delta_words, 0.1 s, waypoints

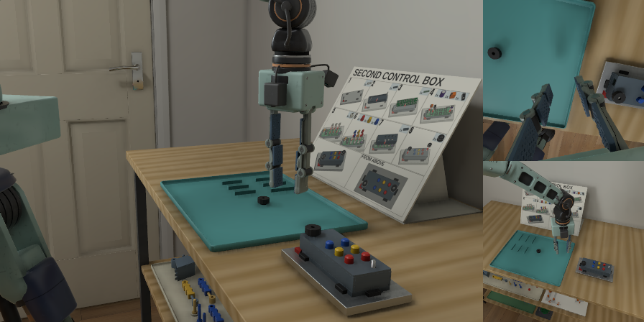R 82 235 835, 0 100 0, 73 0 -69, 42. Base. Camera 338, 0 24 97, 100 0 0

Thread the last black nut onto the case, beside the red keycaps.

R left 9 down 4 away 37 ccw 13 B500500500
